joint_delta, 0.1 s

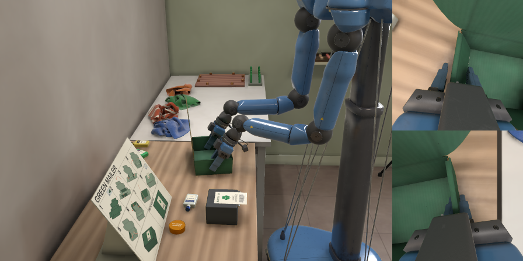R joints -2 -3 95 -1 -60 1, 534 -201 25, 53 1 -85, 2 -100 0, 13. L joints -30 3 91 -18 -66 35, 525 32 42, 55 2 -84, 3 -100 0, 45. Torso joints 740. Base. Camera 617 1572 871, -2 -92 -39, -100 4 -4

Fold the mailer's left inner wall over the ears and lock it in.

R500497484503532499491 L502503495502500497499 B500500500
